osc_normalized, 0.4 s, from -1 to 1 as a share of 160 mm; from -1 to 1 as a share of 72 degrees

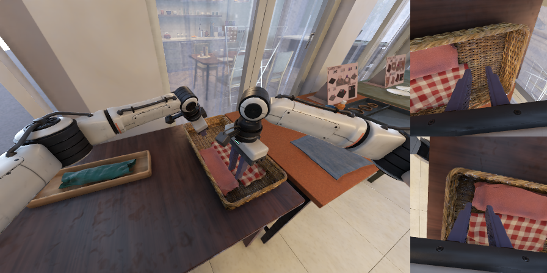R 442 -106 135, 2 1 -100, 89 45 3, 28. L 677 13 131, 49 -18 -85, 80 48 36, 28. Base. Head 0 40. Camera 155 0 533, 77 0 -64, 0 -100 0

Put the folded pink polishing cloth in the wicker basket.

[0.049, -0.034, 0.073, -0.003, 0.008, 0.189, 0.51, -0.283, 0.148, 0.075, -0.019, 0.098, 0.183, 0.51, 0.000, 0.000, 0.000, 0.000, 0.000]
